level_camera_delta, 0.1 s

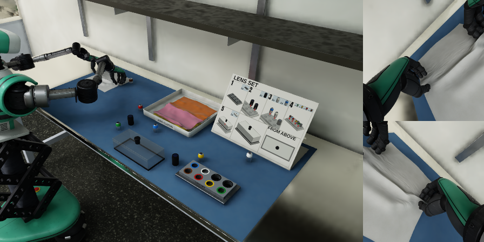R -410 891 1779, -1 100 5, 52 -3 85, 8, tips 16 38 122, 21 61 124, 4 62 125, -12 59 121, -28 61 109. L -552 883 1914, 5 100 3, -78 6 -62, 25, tips 15 -27 124, 21 -66 125, 4 -67 125, -13 -66 121, -27 -67 109. Base. Camera 906, 0 55 83, 100 0 0

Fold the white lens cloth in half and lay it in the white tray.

R500500500500500500506t499493503i500504502m500501501r500502500l500502500 L496499496500500500507t500503500i500497500m500497500r500496500l500495500 B500500500
